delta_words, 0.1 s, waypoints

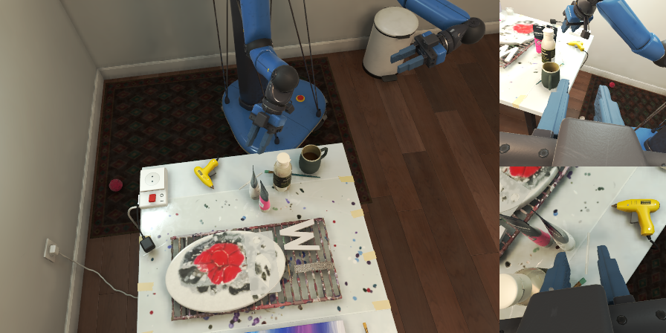R -27 976 643, -40 77 -50, -78 0 63, 35. L 408 852 847, -93 25 -29, -30 0 95, 33. Camera 1886, -4 86 50, 100 5 0

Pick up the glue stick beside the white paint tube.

R down 27 tipaway 0 L down 27 tipright 1
